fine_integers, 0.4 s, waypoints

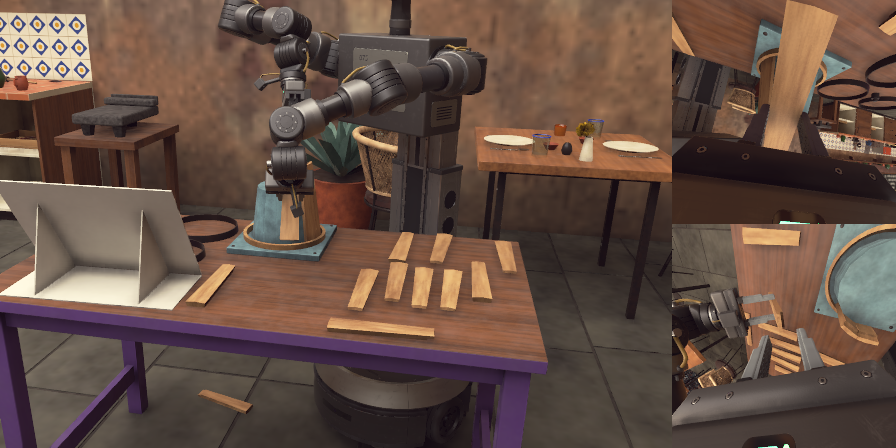R 499 54 1079, 26 34 -90, -50 -76 -43, 36. L 567 126 944, -52 -62 -59, 76 -65 2, 39. Base. Camera 1495 1272 1380, -65 -69 -33, -73 68 2
49892,5392,107921,-26031,7894,-2214,3615,56699,12556,94369,22768,10252,-11422,3941,0,0,0

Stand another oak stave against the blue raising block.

50878,6042,108115,-25097,9029,-2244,3615,55321,11462,96235,21649,10063,-12748,3000,3,0,-1
